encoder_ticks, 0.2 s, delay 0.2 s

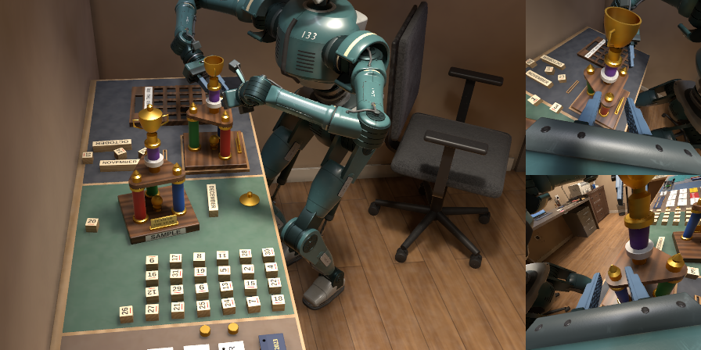R joints 73 78 -86 130 -41 41 -71, 322 -114 189, -3 90 -43, 100 3 -1, 41. L joints 84 50 -77 109 -50 63 -52, 391 48 256, -21 -78 -59, -97 26 1, 42. Torso joints 329. Base. Camera 1368 1315 1202, -53 -60 -60, -77 63 4
2878,2931,1066,3526,1578,2513,1241,41,3009,2611,1177,3287,1482,2770,1456,42,329,0,0,2048

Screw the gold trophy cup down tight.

2879,2931,1066,3526,1579,2514,1241,41,2936,2591,1145,3305,1425,2687,1434,42,329,0,0,2048
